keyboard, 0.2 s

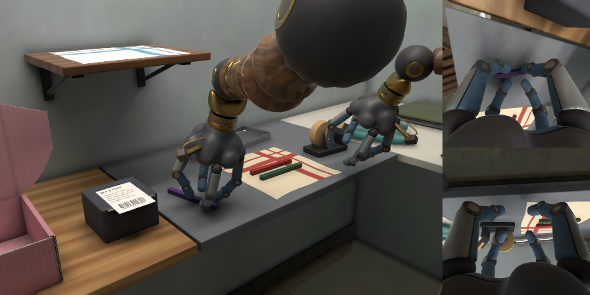R 341 372 998, -33 86 38, -92 -38 7, 72, tips 0 -46 179, 46 0 179, 0 46 179, -46 0 179. L -46 402 801, -24 95 18, -97 -21 -15, 38, tips 0 29 178, 29 0 179, 0 -29 179, -29 0 178. Base. Camera 432, 0 34 94, 100 1 0

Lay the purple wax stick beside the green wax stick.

L> a9 f1 w8 k5 l7 z2
